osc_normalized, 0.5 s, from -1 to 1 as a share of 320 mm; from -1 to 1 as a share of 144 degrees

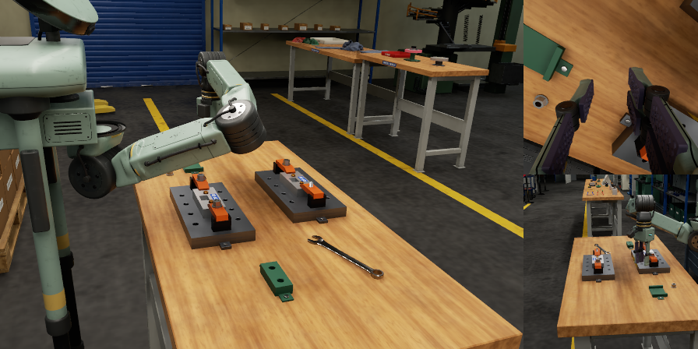R 551 205 104, 1 0 -100, 53 -85 1, 36. Base. Camera 231 -1141 540, 31 88 -35, 95 -32 3

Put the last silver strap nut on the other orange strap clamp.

[-0.318, 0.170, -0.074, -0.001, -0.001, 0.312, 0.40, 0.000, 0.000, 0.000]
